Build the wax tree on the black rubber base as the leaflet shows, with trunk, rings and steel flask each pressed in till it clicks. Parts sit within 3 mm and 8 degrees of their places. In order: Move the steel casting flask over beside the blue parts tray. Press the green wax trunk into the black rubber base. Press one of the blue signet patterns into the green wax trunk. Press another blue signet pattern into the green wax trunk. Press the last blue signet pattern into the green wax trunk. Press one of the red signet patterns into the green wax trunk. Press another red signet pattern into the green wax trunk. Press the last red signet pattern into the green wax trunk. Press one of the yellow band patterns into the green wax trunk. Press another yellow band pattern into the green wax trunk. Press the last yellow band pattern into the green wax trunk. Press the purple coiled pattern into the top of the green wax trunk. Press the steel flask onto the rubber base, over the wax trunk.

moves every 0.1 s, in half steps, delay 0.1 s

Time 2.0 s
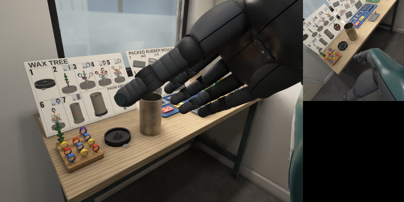C524 R504516290424564513540530587096t515488623i521606624m504606625r487607622l472604602e538445331

R502500499
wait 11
R498498501498502504500
R495494506496506508500
R491492512492512513500e501500514
R488490517488518517500e500502520
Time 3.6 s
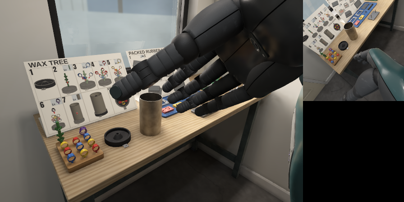C524 R503514291421560514542535584096t515488623i521606624m504606625r487607622l472604602e538444333

R484488525486522521500e500502527
R480484530483526528500e503500530
R478482537480530533500e504502535
R476482541476534535500e506502541
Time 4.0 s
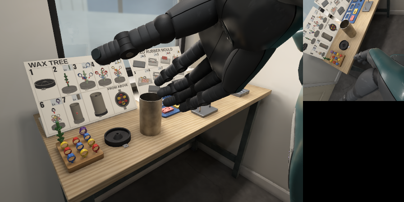C524 R498511298415547523548553570096t515488623i521606624m504606625r487607622l472604602e539445339

R476482548473538538500e506504545
R475482554471542542500e507506550
R475484561469546546500e508508554
R476486565466550548500e509512556
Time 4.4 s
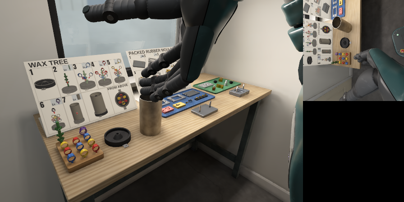C524 R492507310413528541545579541096t515488623i521606624m504606625r487607622l472604602e540446349

R480490570465552551500e511514559
R483494575464556552500e514516562
R486500578462558553500e517518562
R487506580459560553500e518520564
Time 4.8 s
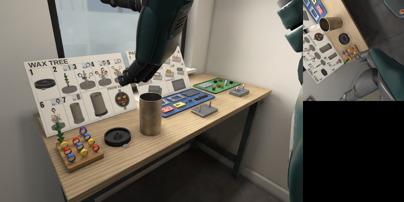C524 R489505328428512569520598504096t515488623i521606624m504606625r487607622l472604602e543449361

R491512582461560554500e521524564
R495516581461562554500e521528564
R497522580461562554500
R499528578461562554500
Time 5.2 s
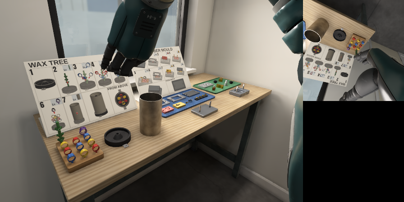C524 R488508346460514591477594476096t515488623i521606624m504606625r487607622l472604602e547455375

R502534576462562553500
R504536572461562552500
R506540568463560550500
R508542564467558550500e531534549
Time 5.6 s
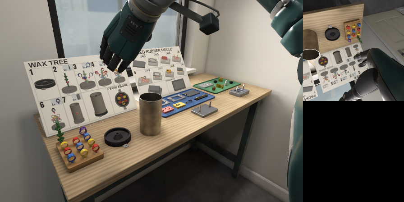C524 R490517363495532595433569473096t515488623i521606624m504606625r487607622l472604602e553462387

R509542558469556548500e534530542
R508542554469554546500e533532540
R508542551472552543500e532536539
R509542548474548539500e531534534
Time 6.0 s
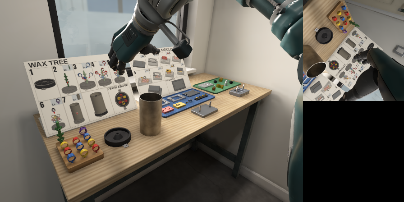C524 R493527375517554583408538494096t515488623i521606624m504606625r487607622l472604602e560469395

R509540543478544537500e531532532
R512536539479542536500e530530527
R511534534481538532500e528528524
R509530528483532528500e526524521
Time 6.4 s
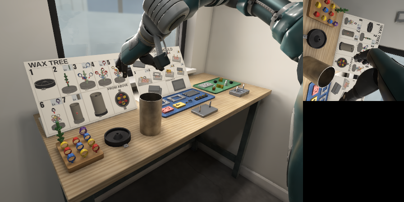C524 R495535384524571566403515519096t515488623i521606624m504606625r487607622l472604602e566475401

R508528524487528522500e520522517
R507522520490524520500e518518514
R506518515492520516500e517516512
R506512511494514512500e514512509
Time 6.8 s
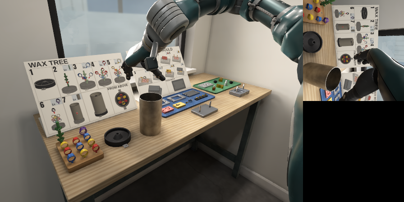C524 R497541388524580555407503536096t515488623i521606624m504606625r487607622l472604602e570479404

R505508506496510508500
hold
R500502497500502503500
R500500497
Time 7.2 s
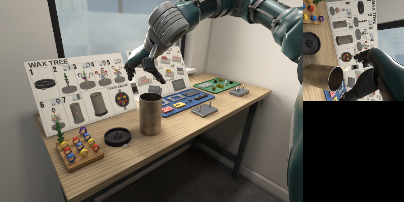C524 R497542389523582553408500540096t515488623i521606624m504606625r487607622l472604602e571480405

R500498497500500500500
R500498497
R500506497
R502526499
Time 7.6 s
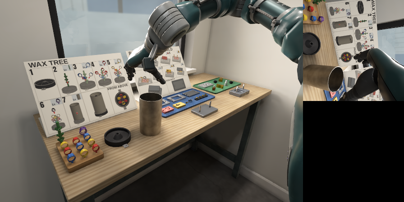C524 R497543389523582553408500540096t515488623i521606624m504606625r487607622l472604602e571480405

R504544502
R505552504
R504546502e494520505
R502526499
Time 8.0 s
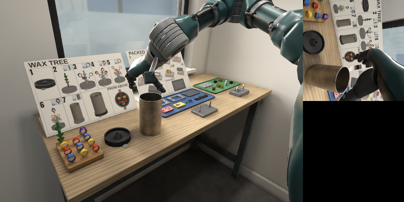C524 R498552391523582552408500540096t515488623i521606624m504606625r487607622l472604602e570485406

hold
hold
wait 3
R502498496
hold
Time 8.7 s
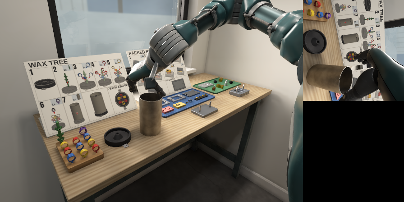C524 R498553390523582553408500540096t515488623i521606624m504606625r487607622l472604602e569485406

hold
hold
R495516506
R492532516498500501500
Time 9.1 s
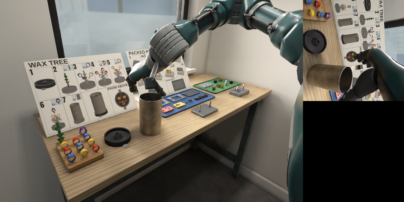C524 R498554391523582553408500540096t515488623i521606624m504606625r487607622l472604602e569486406

R497542522
R505538524498500501500
R511538522
R514538522
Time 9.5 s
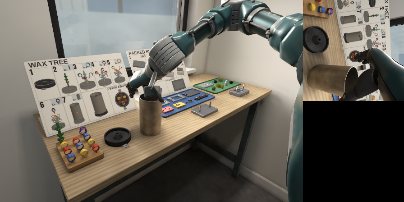C524 R498563396522583551408500540096t515488623i521606624m504606625r487607622l472604602e572491408

R510536520e517516510
R509530518
R504518509
hold
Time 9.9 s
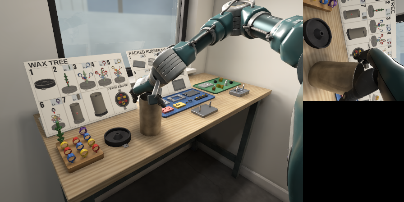C524 R500569400522583551408500540096t515488623i521606624m504606625r487607622l472604602e574494410

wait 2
Rt500504501i500495501m500495500r500495500l500497502
hold
Ri500495501m500495500r500495500l500497502
Rt500507500i500494500m500495500r500495500l500496502
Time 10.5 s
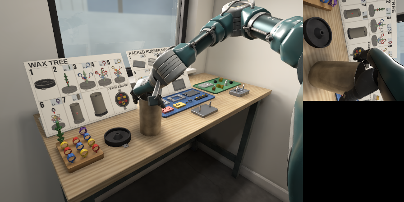C524 R500569400522583552408500540095t515492624i521601625m504602625r488602622l472602604e574494410

Rm500495500r500495500
Rt500505500i500496500m500495500r500495500l500497501
Rt500506500i500495500m500495500r500495500
Rt500501500i500495500m500499500r500495500
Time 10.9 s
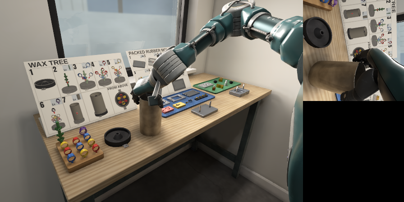C524 R500569400522583552408500540082t515498624i521593625m504596625r488596621l472597606e574494410

Rr500501500l500496502
Rt500514501i500496501m500497500r500498500l501494503
Rt501529500i500490501m500493500r500497500
Rt501539498i499483501m500490500r500495500
Rt501536497i499482500m500489500r500494501
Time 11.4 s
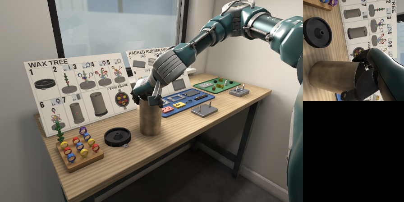C524 R500569400522583551408500540079t516500624i521593626m504596625r487596621l473592608e574494410

Rt501536497m500488500
hold
hold
R507482502r501495500
R516466505
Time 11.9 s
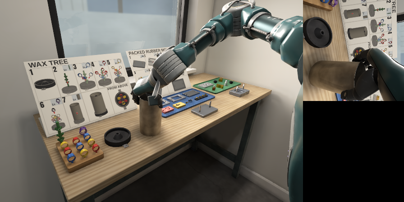C524 R500569400523583551408501540078t517501625i521592626m504596625r487595622l473591609e575494410

R538466514
R560478520t497535496
R572490526500500500500
R569496526e599532506
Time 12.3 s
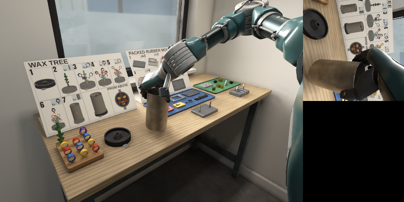C524 R511564405522583551408500540078t518501625i521593626m504596625r487595622l473591608e590495411

R552508519
R533520510
R514522502t496535496i500482500r501494500
R504516499
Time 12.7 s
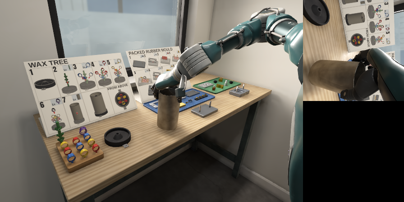C524 R519568409522583551408500540078t517501625i521592626m504596625r487596622l473591609e600500411

R500508497
hold
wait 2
R502502499t499518500i499491500m500494500r501497500
Rt501500500i500499500m500499500r500500501
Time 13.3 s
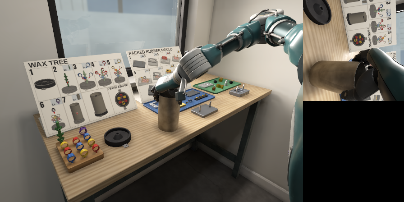C524 R519569409522583551408500540080t515500624i521593625m504597625r488597621l473591609e600501412

R502500499t500499500i500501500m500501500r500501500l500501500
Rt500499500i500502500m500502500r500502500l500502499
Rt500499500i500502500m500502500r500502500l500503499
Rt500498500i500502500m500503500r500503500l500504498
Rt500491499i500507500m500508500r500507500l500507497
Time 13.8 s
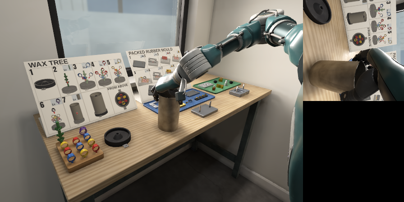C524 R519569409522583551408500540085t516497624i522596625m504599625r487599622l473593608e600501412

Rt500490499i499507500r500508500l499510495
Rl499510495
Ri500504499l499509496
Ri500503499l499506497
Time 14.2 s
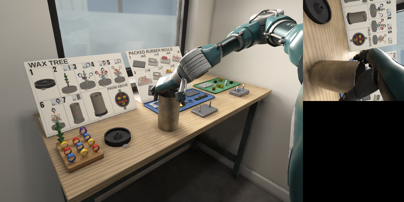C524 R519569409522583551408500540096t515487623i521604625m504606625r487607621l473601604e600501412

hold
hold
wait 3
R500488493
R498468487
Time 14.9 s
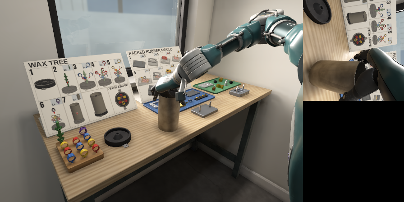C524 R519569409522583551408500540096t515487623i521606624m504606625r487607622l472604602e600501412

R494446482
R493430480
R494428485e505468494
R496438488e504468492
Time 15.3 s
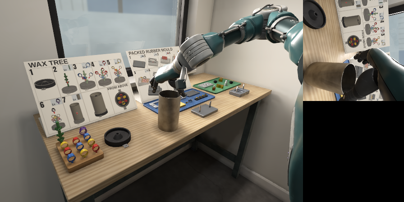C524 R518556405522583551408500540096t515487623i521606624m504606625r487607622l472604602e600496411

R498458491e506482495
R500480493
hold
hold
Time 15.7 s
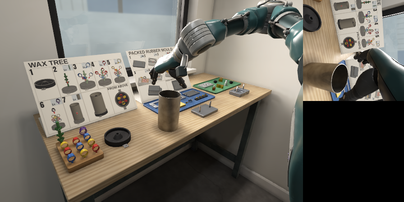C524 R518551405522583551408500540096t515487623i521606624m504606625r487607622l472604602e601493410

hold
Rm500499500
Ri498500500m500485500r500492501l500499501
Ri496500500m500453485r500462497l501480507
Ri495500500m501445465r502437471l505448498
Rm502459453r502446450l507438472
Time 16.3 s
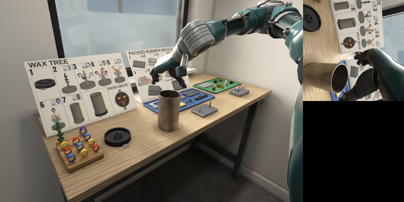C524 R518551405522583551408500540086t515487623i518606624m504572618r487581621l473592608e600493410

Ri498500500m502483465r502473454l505460454
Rm501495483r501495476l502486462
Rl500500484
Rm500499498r501500498l501500497
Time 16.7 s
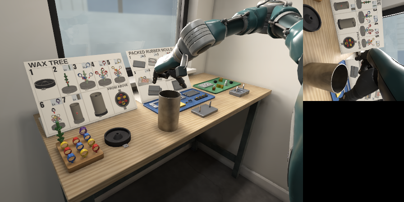C524 R518551405522583551408500540072t516488623i516606624m506544576r490539571l478538564e600493410

R487500492t500505502i500495502r500501496l501501497
R464502485498500501500t500511502i500489502r500501496
R436504475497500502500t499511501i499489501
R416506468496502505500t499512500i499488500l500500499
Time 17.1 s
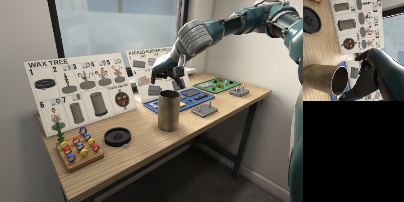C524 R513551403522584550408500540060t516495625i515597626m506543574r490540567l479539560e592491410

R404508462495502506500t500510500i500489500e394484489
R400508460494500505500t500511500i500488500
R401506461494500505500t500512500i500489500
R401508461495502506500t500510500i500489500
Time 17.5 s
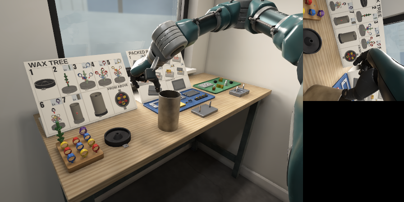C524 R492553396520586547409499541039t515508625i515583626m506543574r490540566l479539560e570489407

R401508461495502506500t500510500i500488500e408506471
R401508461495500506500t500509500i500488500e412506466
R401508461495500506500t500509500i500494500e414512462
R400506463495500506500t500503500e417518459
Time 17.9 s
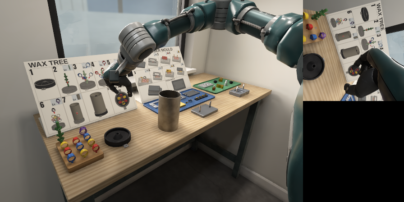C524 R471555388517589543409497542020t515521625i515569626m506543574r490540566l479539560e551490401

R401508461495500506500t500507498i501489497m500500499r500500499l500500499e423520457
R401508461495500506500t500502500i500497500m500501500r500500499l500499500e424522452
R401508461495500506500t500503499i500498499e425522446
R400506463495500506500t501513497i501490497m500500499r500500498l500500499
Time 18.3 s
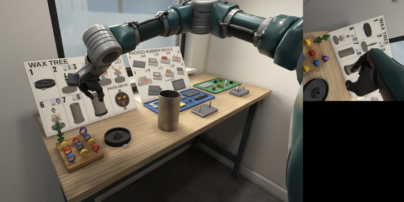C524 R450557381515591539410496543012t515526624i515563625m506543574r490540566l479539559e534494390

R401508461495500506500t500501500i500502500m500500501r500500501l500501500
R401510461496500505500t500503500i500498500m500499500r500500501
R419518468498500507500t499495502i499507502m500500501l500500501
R450532480i499504501
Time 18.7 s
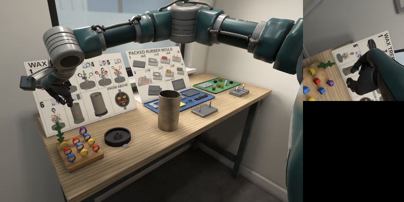C524 R429559373512593535410495544006t515531623i516561624m506543574r490540566l479540559e520501377

R478532491500500503500
Rt500499500
R500502500
hold
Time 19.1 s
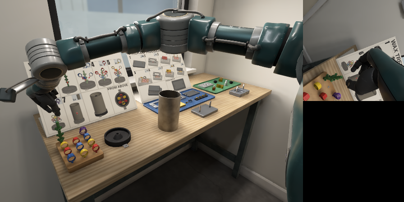C524 R424564371511593535410494544011t515529624i515565625m506544574r490540566l478539560e518504374

hold
hold
R502516499501500502500
R504532499501502502500e498512497
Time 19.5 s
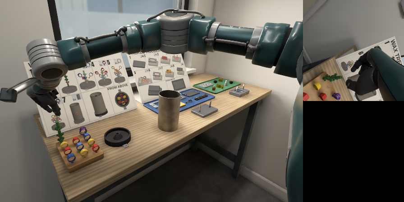C524 R424565372510593535410493544011t515528624i515565625m506544574r490540566l478539560e518505375

R506540501
R503536500
R502534499
R502528499501500502500
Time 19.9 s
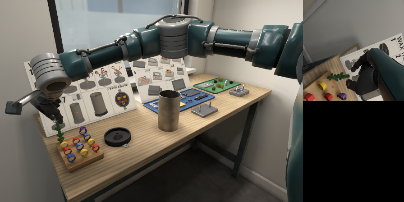C524 R425573372510593535411493544011t515528624i515565625m506544574r490540566l478539560e518509374

R503518498
hold
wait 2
Rt500505500i500496500
hold
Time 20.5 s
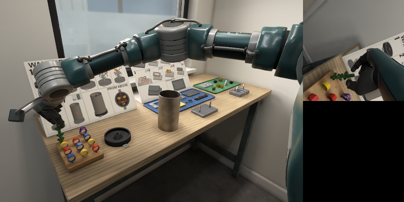C524 R425576372510593535411493544011t515528624i515565625m506544574r490540566l478539560e518510374

Rt500505500i500496500
Rt500504500i500496500
Rt500504500i500496500
Rt500504500i500495500
